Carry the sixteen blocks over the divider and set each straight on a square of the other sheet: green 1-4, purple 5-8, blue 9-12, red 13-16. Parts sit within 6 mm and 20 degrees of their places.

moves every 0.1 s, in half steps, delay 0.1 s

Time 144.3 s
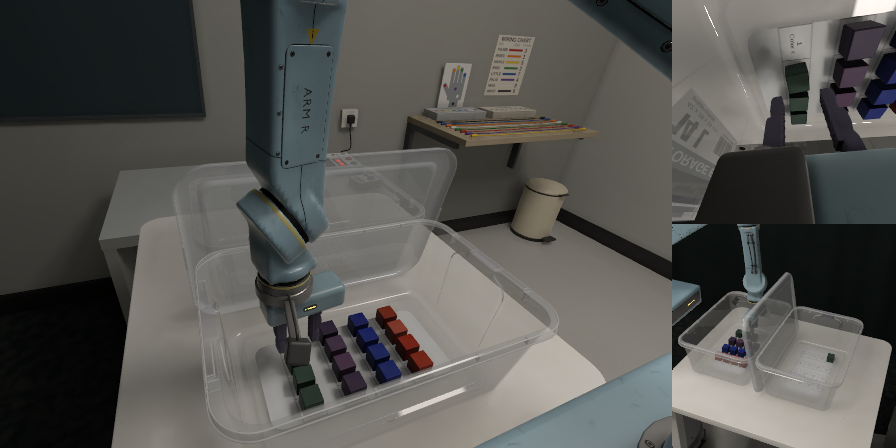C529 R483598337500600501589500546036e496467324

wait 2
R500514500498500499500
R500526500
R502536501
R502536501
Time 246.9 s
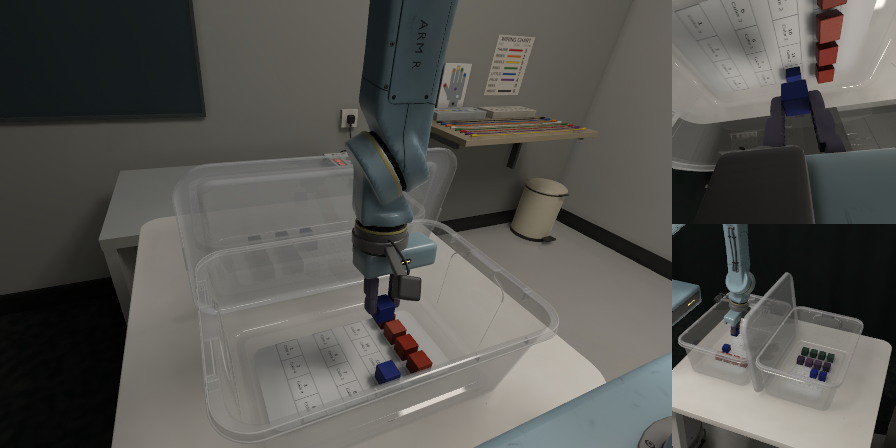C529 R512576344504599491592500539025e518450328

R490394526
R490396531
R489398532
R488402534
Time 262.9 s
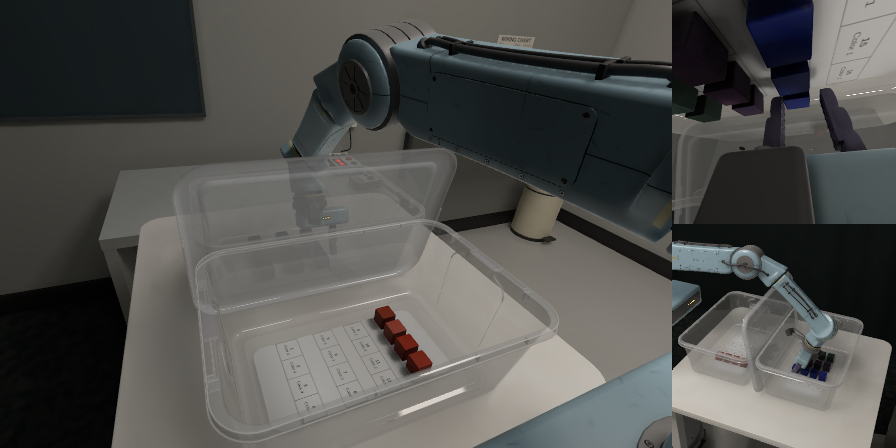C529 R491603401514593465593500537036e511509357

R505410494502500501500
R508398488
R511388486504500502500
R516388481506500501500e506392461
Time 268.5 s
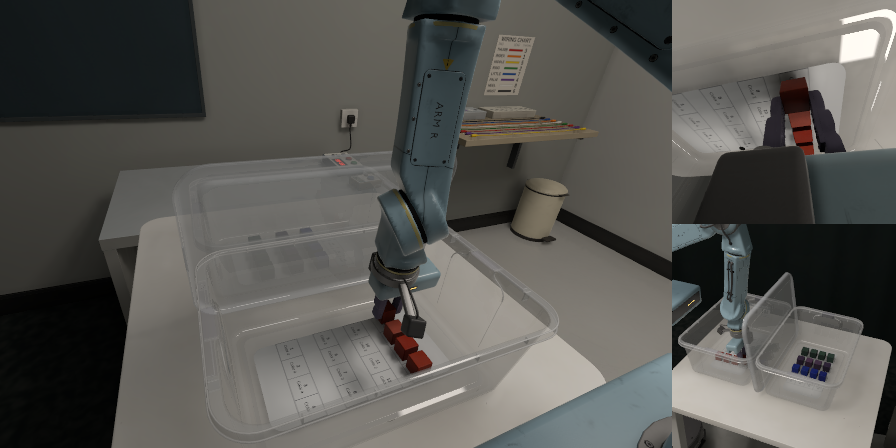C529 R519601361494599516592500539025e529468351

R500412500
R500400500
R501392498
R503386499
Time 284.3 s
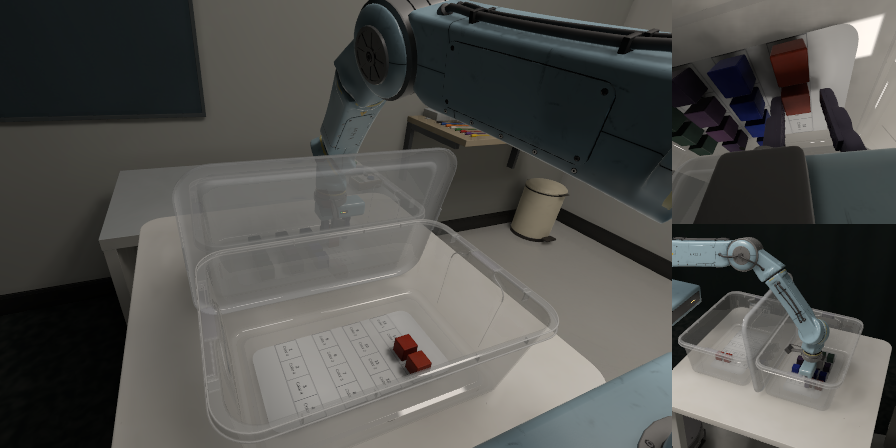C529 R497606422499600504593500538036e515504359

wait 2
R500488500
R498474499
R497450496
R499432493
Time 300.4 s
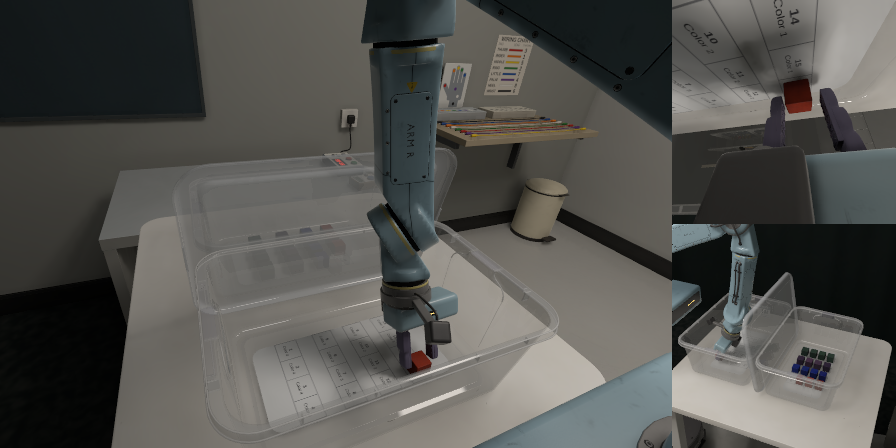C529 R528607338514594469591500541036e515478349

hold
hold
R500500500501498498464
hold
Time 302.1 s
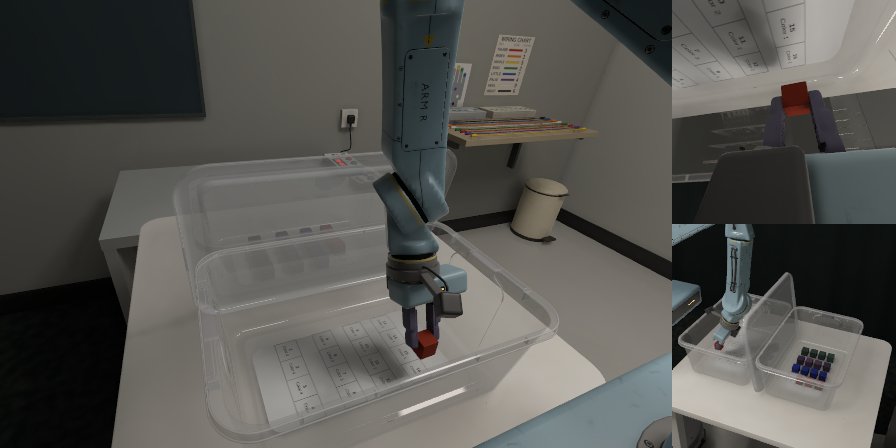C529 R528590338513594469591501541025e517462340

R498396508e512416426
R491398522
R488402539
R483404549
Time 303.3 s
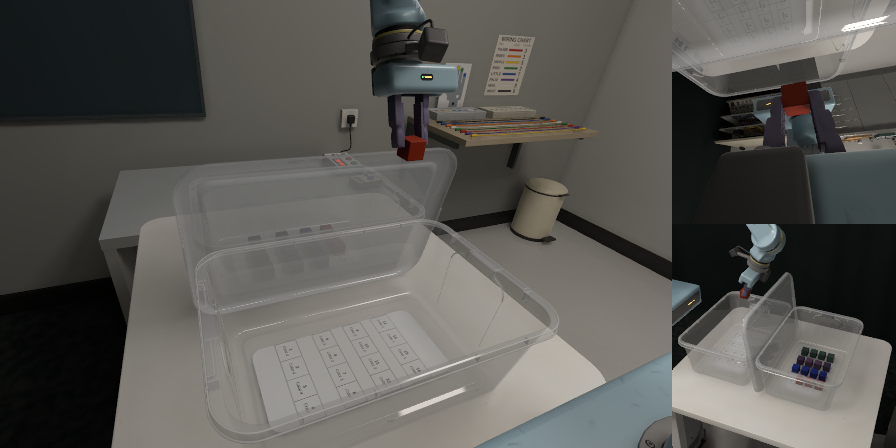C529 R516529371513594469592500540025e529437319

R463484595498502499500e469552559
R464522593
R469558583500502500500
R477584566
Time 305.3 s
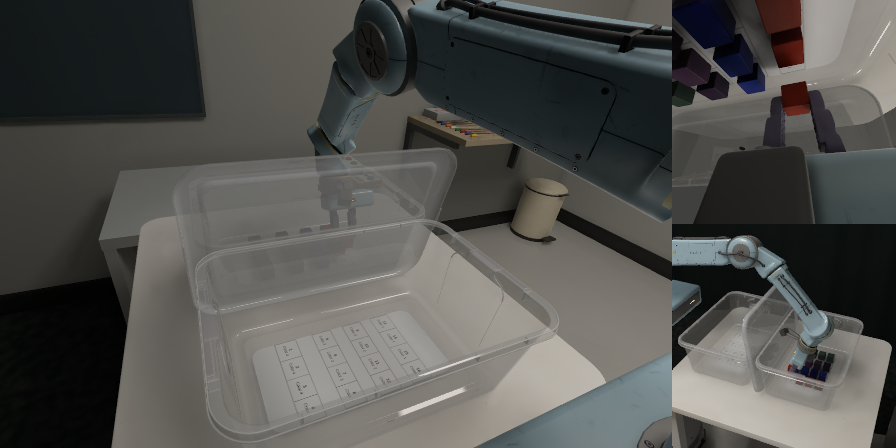C529 R503597407513594468592500538025e515503358

R500500500
hold
hold
hold
R499514502
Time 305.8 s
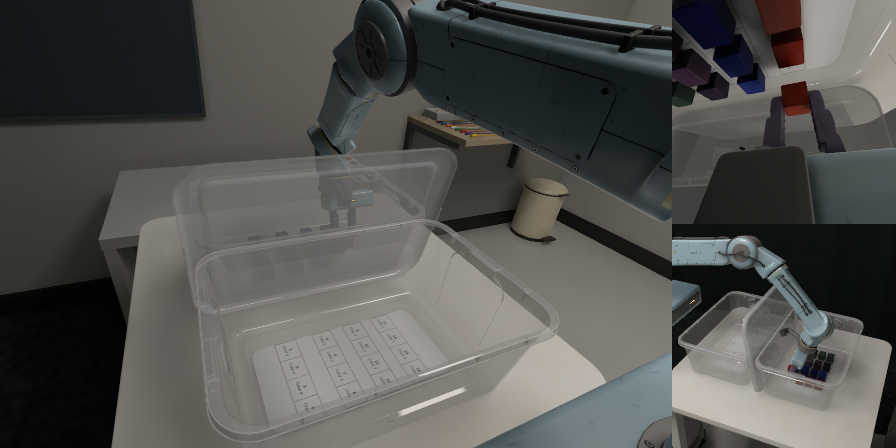C529 R503597407513594468592500538025e515503358

R499528502
R500536500
R500536500
R499528502
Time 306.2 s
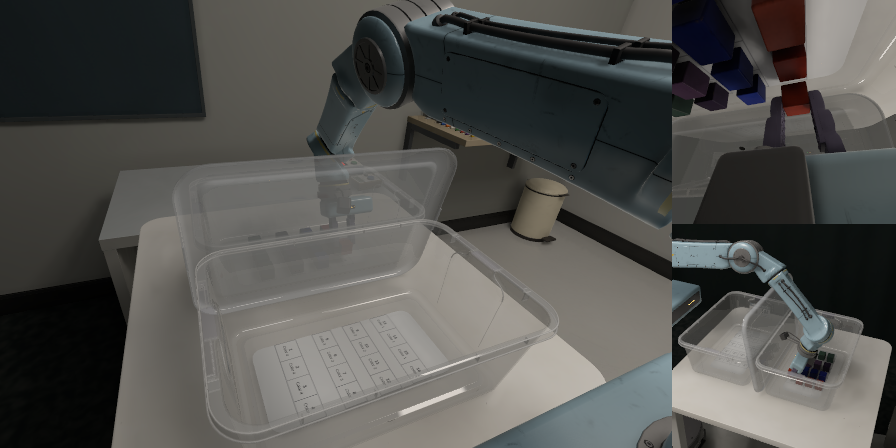C529 R503603407513594468592500538025e515509359

R500518500
R500506500
R500504500500500500511
hold
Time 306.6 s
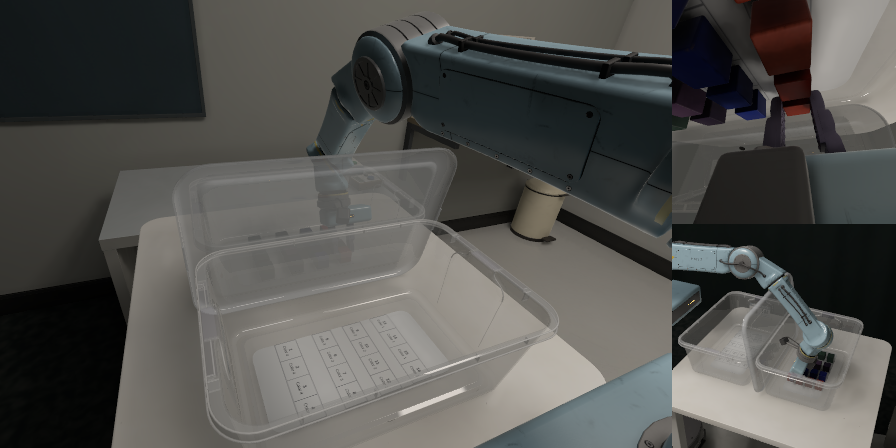C529 R503606407513594468592500538025e515511360

hold
hold
hold
hold
R498488499
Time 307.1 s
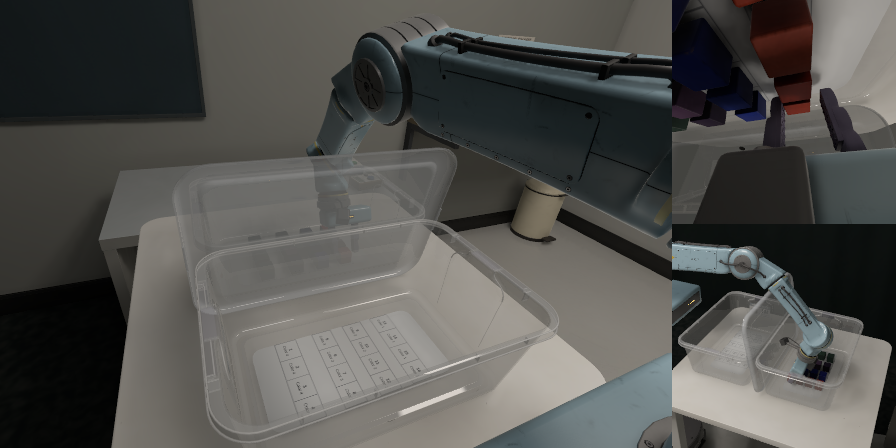C529 R503606407513594468592500538036e515511360

R498474499
R496450498
R497432496502496501500
R495408496504486502500
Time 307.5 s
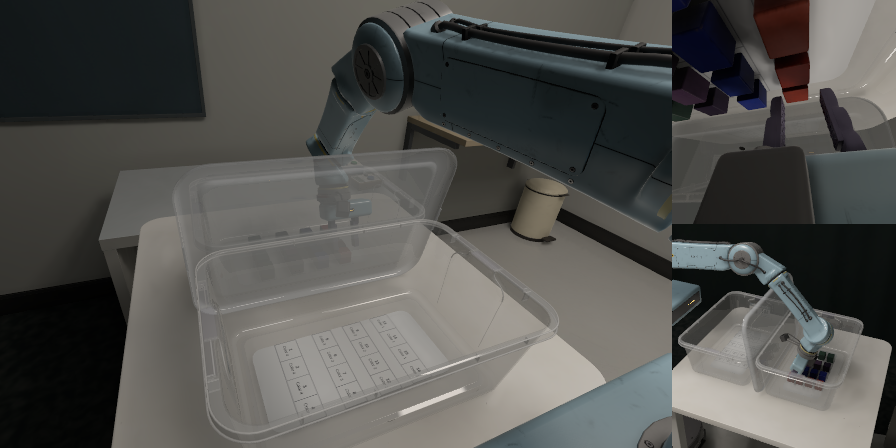C529 R503599407513594468592500538036e514502358

R497396492505476503536
R496386489507470503500
R497388483509470504500
R497388479509468504500
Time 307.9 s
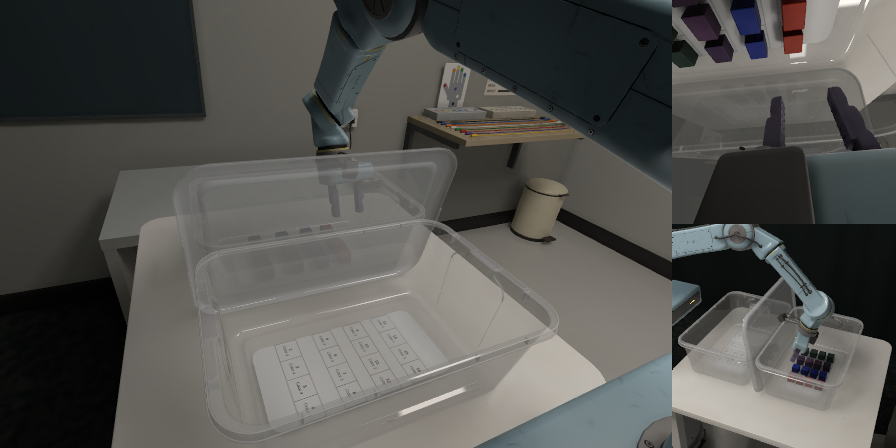C529 R502573404516596477583500557063e514481350

R501390474509468504500
R506396465507468503500e512402439
R507400454507466503500e516402430
R510406443509466504500e527404426
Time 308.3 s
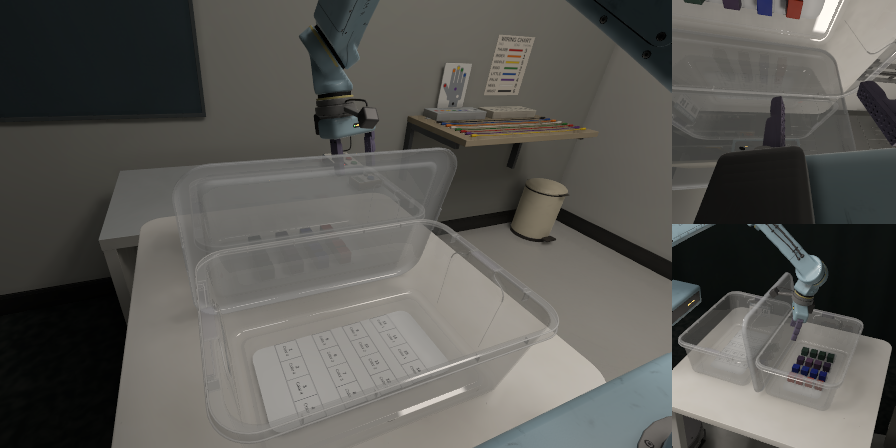C529 R503553398517598486568498573072e517458337

R515414436508466506500e537406420
R518424426508464506500
R520436421509464504500
R522458413509464504500
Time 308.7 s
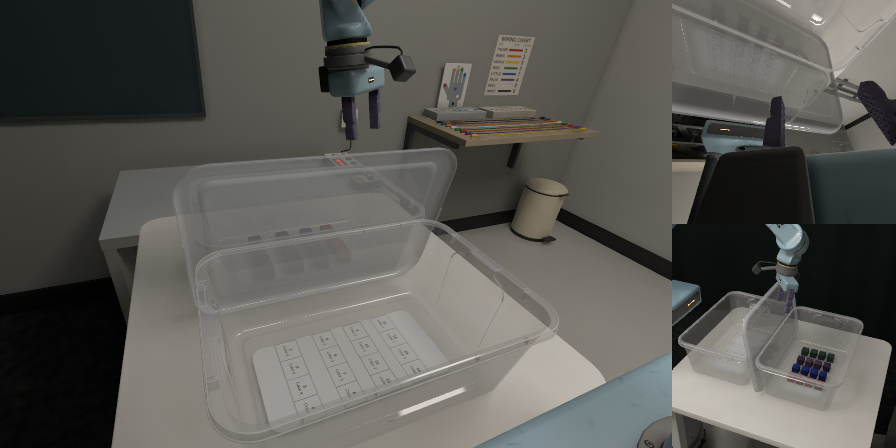C529 R506535383515599498546495589072e527439319

R526478406509464504500
R527498398511464505500
R527514398511464505500
R524530409509464504500
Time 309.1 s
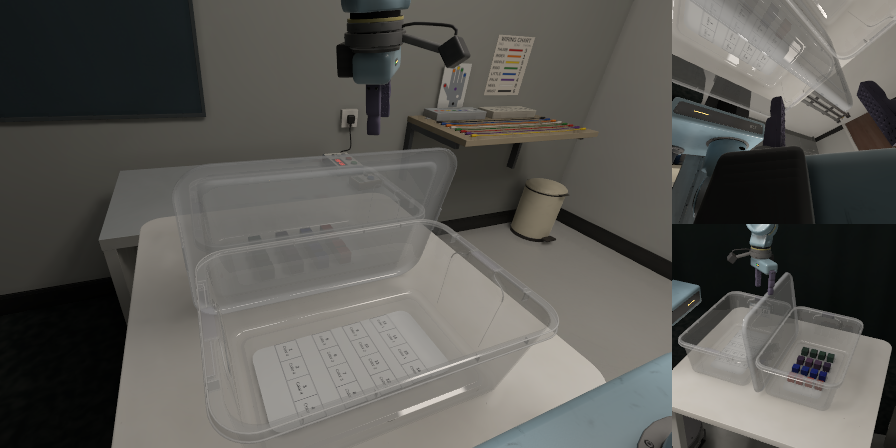C529 R512532360509599511518488598072e538427302

R519542420508464506500
R511558441508464506500
R501576461509464504500
R490592484509464504500
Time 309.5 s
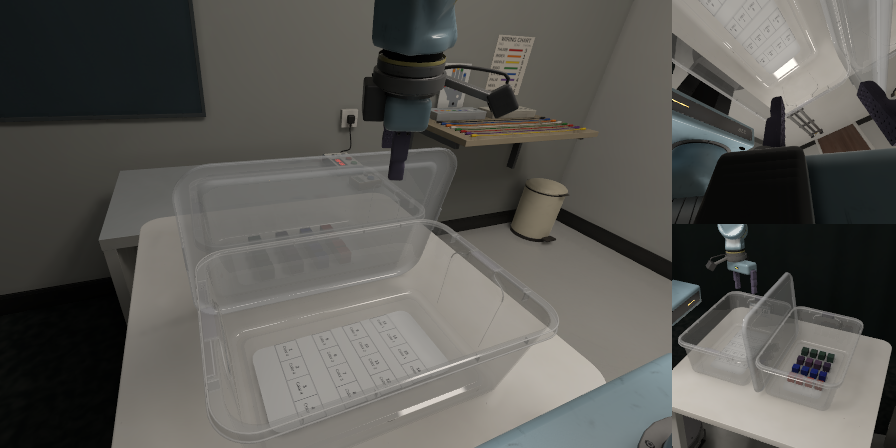C529 R515542347502598518495482598072e538426299

R485602499510464507500
R483602512510466507500
R481594515509472504500
R484576515505482503500
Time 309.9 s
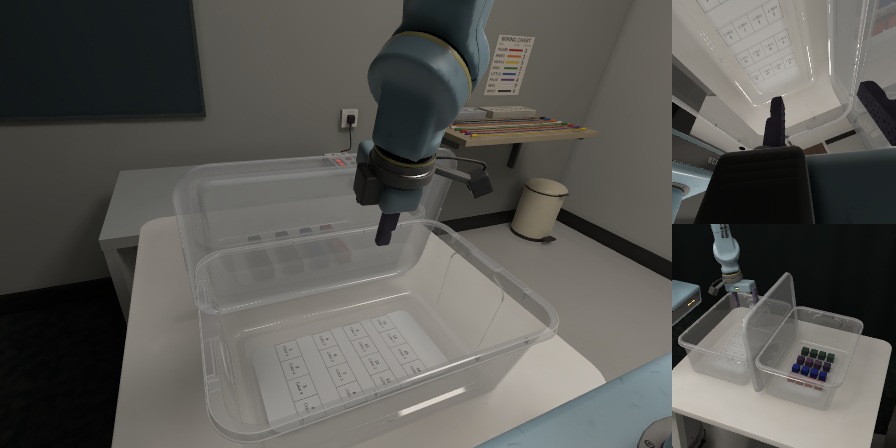C529 R511564347493597524470475592072e520438312

R488558512504490502500
R496534509504496502500
R496520505
R496508503
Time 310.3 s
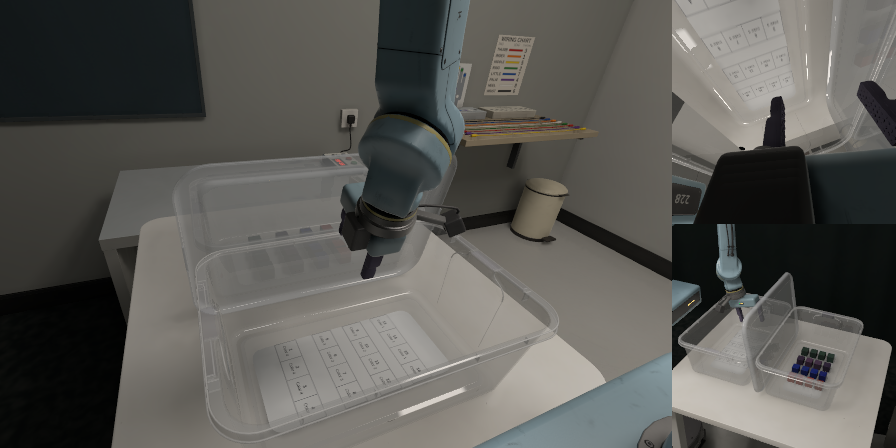C529 R509574349490596526464472589072e512446317

hold
hold
R500500500
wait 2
R499512506
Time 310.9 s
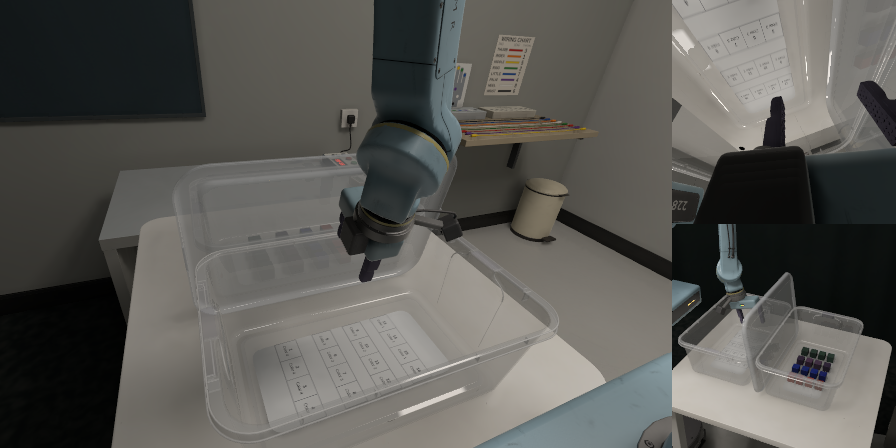C529 R509575349490596526464472589072e512447317

R497526512
R495538515497500501500
R496542513
R497540512
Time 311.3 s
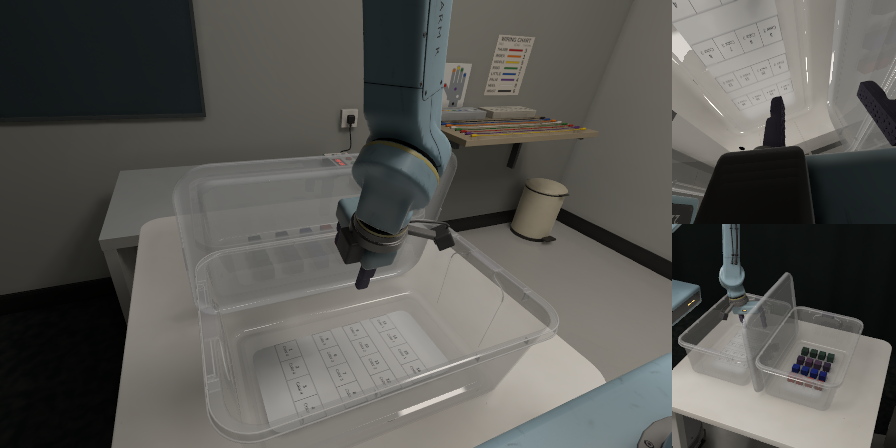C529 R508583352490596525464473589072e508454323

R496530509500498500500
R496516513
R493504519
R492500521
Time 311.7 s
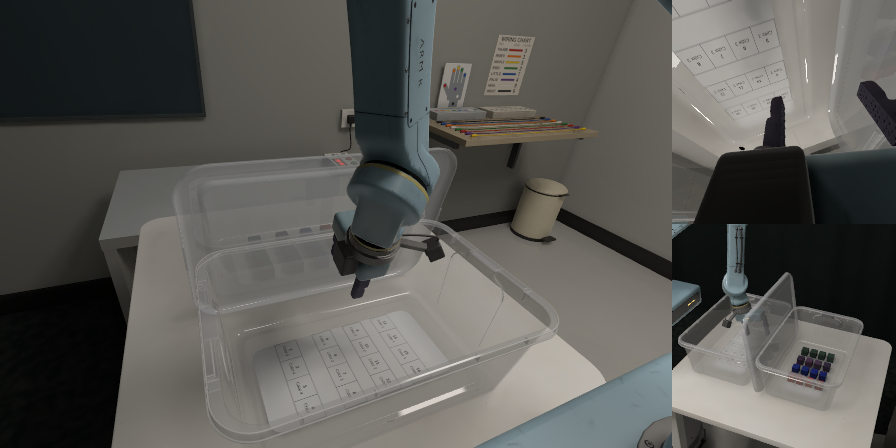C529 R507587355490596525463473589072e507458326

R490500522
R491500522
R490500524
R492500521
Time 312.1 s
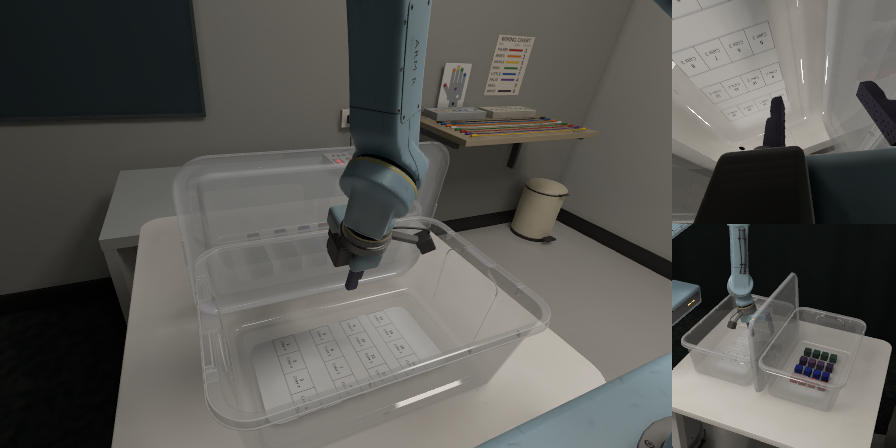C529 R505587360490596525463473589071e509458329

R492500516
R495500511
R497500507
hold
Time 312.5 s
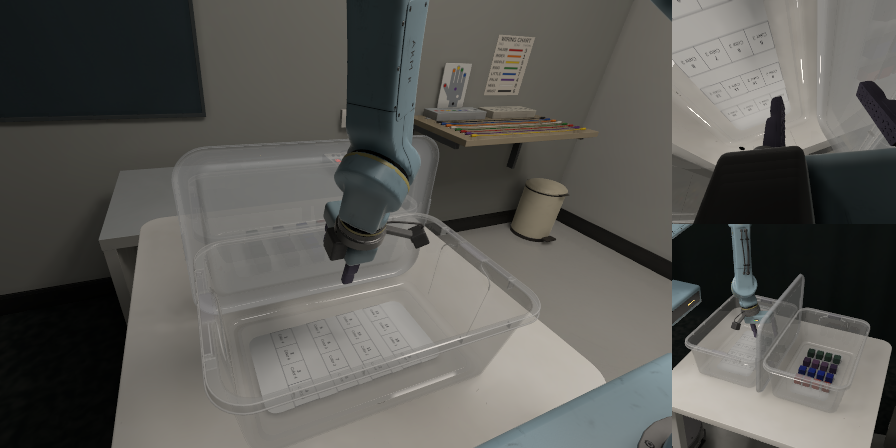C529 R504587362489596525463473589071e509458330

R499500502
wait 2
R503492495
R507480486
R510462476
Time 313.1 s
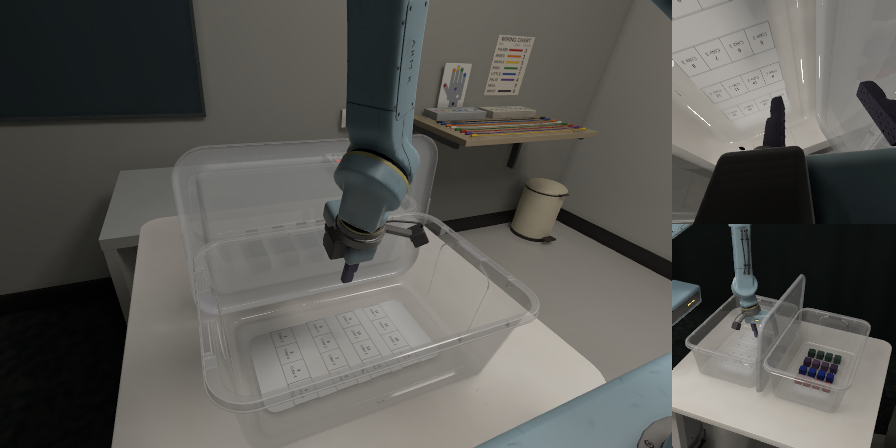C529 R504585362489596525463473589072e510456328

R512448470
R512440470
R512438470
R512438470
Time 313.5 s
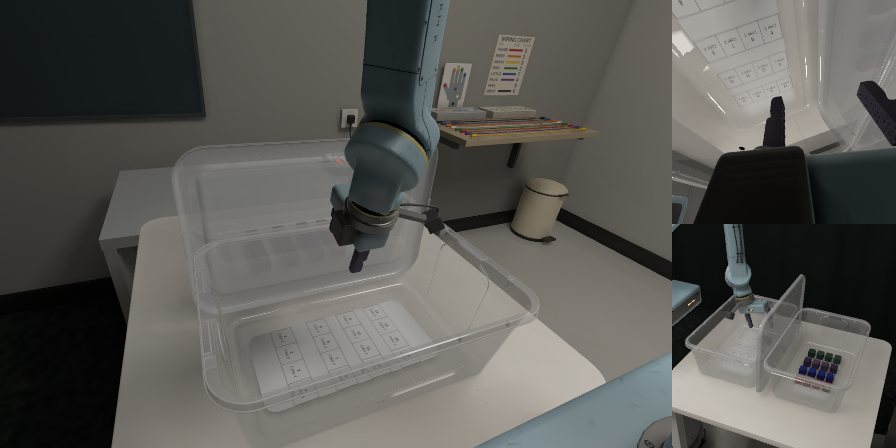C529 R507574356489596525464473589072e517445320

R511436472
R511436472
R511440472
R509454478
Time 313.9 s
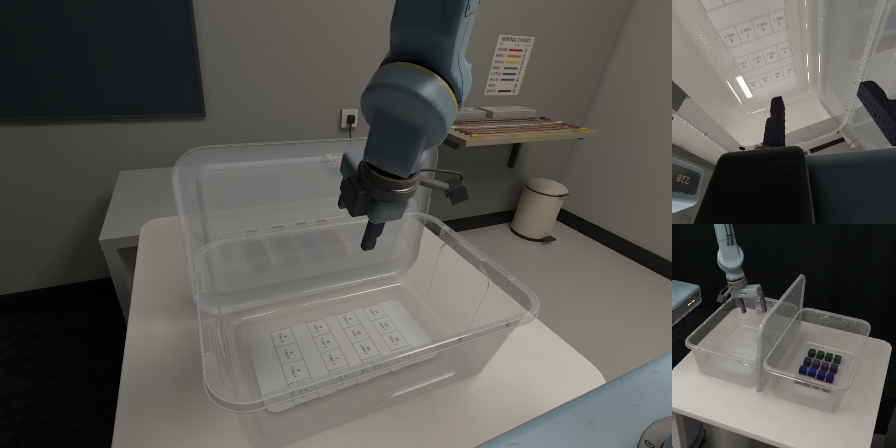C529 R509560349489596525464473589072e528433309

R507468486
R503484493
hold
hold
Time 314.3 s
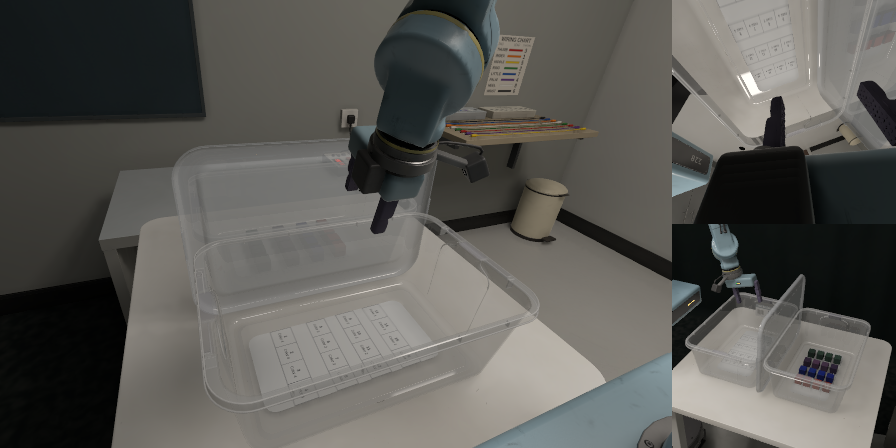C529 R510554346489596525463473589072e532430306

hold
hold
hold
hold
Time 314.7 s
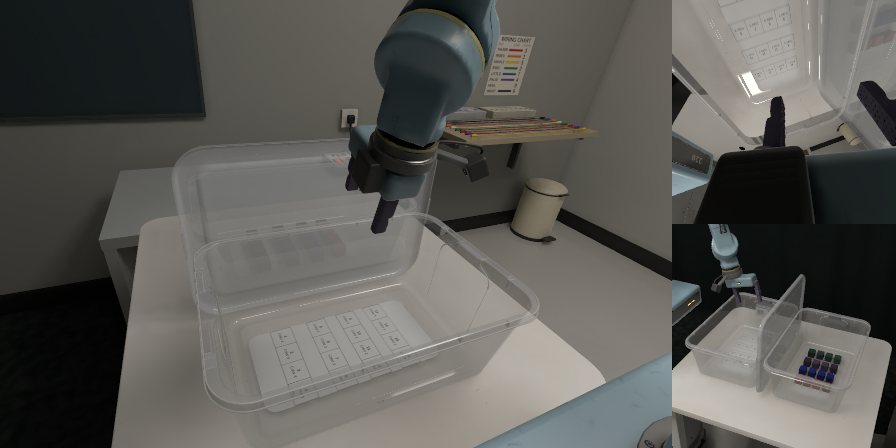C529 R510554346489596525463473589072e532430306

hold
hold
hold
hold
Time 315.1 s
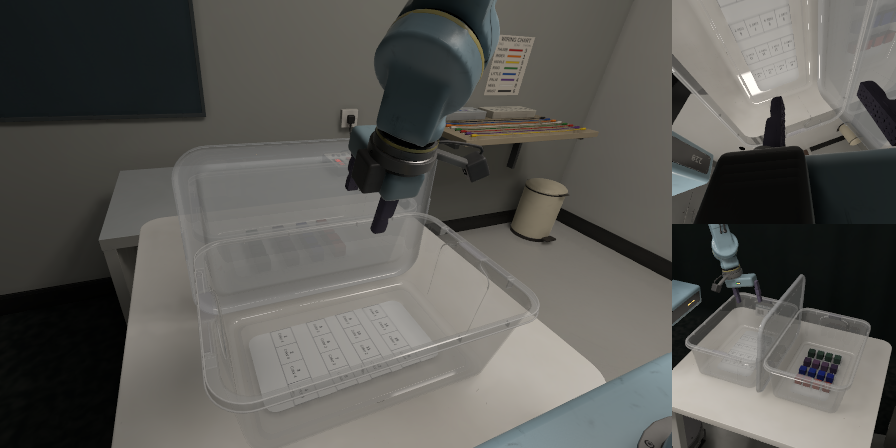C529 R510554347489596525463473589072e532430306

hold
hold
hold
hold
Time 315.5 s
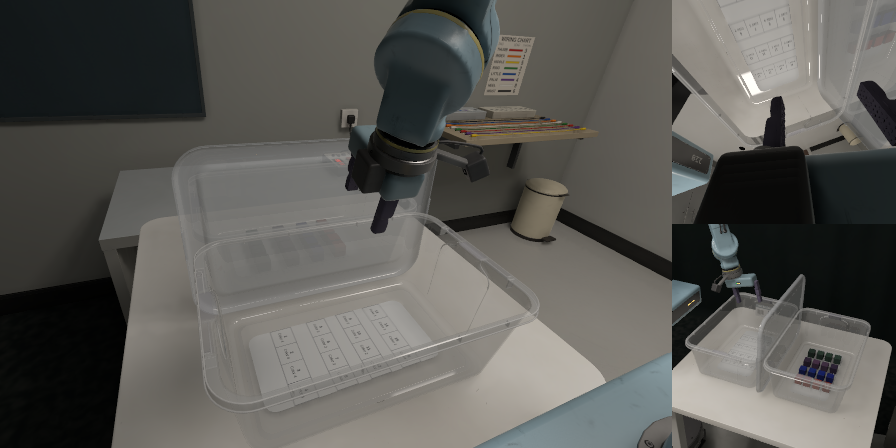C529 R510554347489596525463473589072e532430306

done
